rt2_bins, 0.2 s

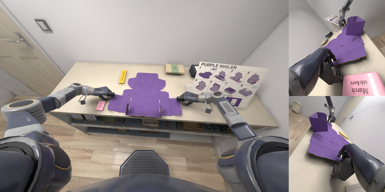R 502 -277 18, 14 35 -93, 35 86 37, 17, tips 17 24 106, 17 70 108, 6 43 74, -10 40 66, -21 39 60. L 545 267 18, 9 -37 -93, -22 90 -38, 18, tips 17 -24 107, 17 -70 107, 6 -44 74, -10 -40 66, -21 -39 60. Base. Head 0 54. Camera 108 0 653, 59 0 -81, 0 -100 0

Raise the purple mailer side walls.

0 128 128 128 129 128 128 210 128 128 128 128 128 128 128 128 128 128 128 128 128 128 128 128 128 128 128 128 128 206 128 128 128 128 128 128 128 128 128 128 128 128 128 128 128 128 128 128 128 128
